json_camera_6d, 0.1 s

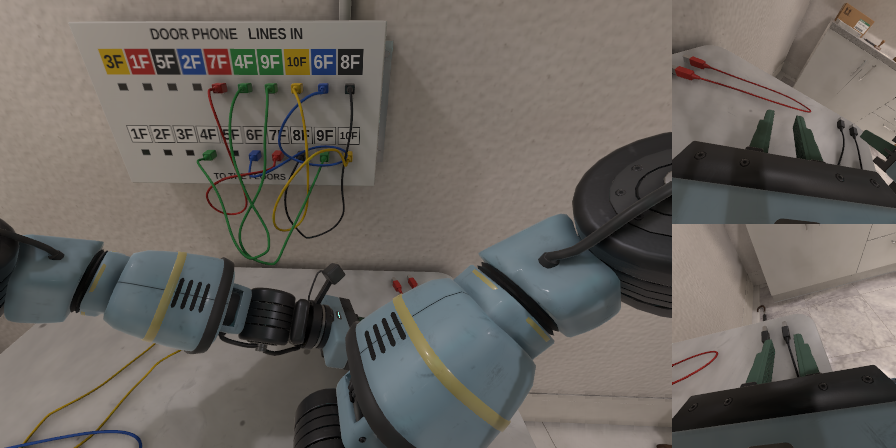R 173 299 305, 85 46 24, -4 53 -85, 28. L 94 189 463, 92 27 29, 19 33 -92, 28. Base. Head 2 31. Camera 1207, 0 -86 -51
{"right": {"position": [0.173, 0.299, 0.305], "rotation": [0.522, -0.713, -0.468, -0.042, 0.526, -0.849], "gripper": 0.028}, "left": {"position": [0.094, 0.189, 0.463], "rotation": [0.343, -0.905, -0.252, 0.191, 0.330, -0.924], "gripper": 0.028}, "base": [0.000, 0.000, 0.000], "head": [0.035, 0.540]}

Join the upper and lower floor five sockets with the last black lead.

{"right": {"position": [0.205, 0.317, 0.314], "rotation": [0.507, -0.732, -0.456, -0.034, 0.512, -0.858], "gripper": 0.028}, "left": {"position": [0.094, 0.190, 0.463], "rotation": [0.343, -0.905, -0.252, 0.191, 0.330, -0.924], "gripper": 0.028}, "base": [0.000, 0.000, 0.000], "head": [0.035, 0.540]}
